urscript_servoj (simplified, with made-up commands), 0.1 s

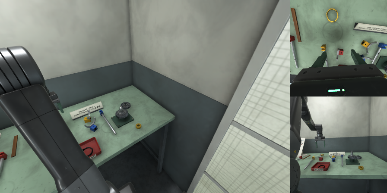R joints -19 38 67 0 76 2, 610 118 999, -1 0 -100, 29 -96 0, 80. Torso joints 409. Base. Camera -93 -46 1470, 70 -44 -56, -53 -85 0
servoj([-0.3265, 0.6563, 1.1634, 0.0005, 1.3314, 0.0352])
rq_move(70)
set_torso([0.409])
set_base([0.000, 0.000, 0.0000])

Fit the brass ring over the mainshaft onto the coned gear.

servoj([-0.3355, 0.7760, 0.9602, 0.0010, 1.4088, 0.0439])
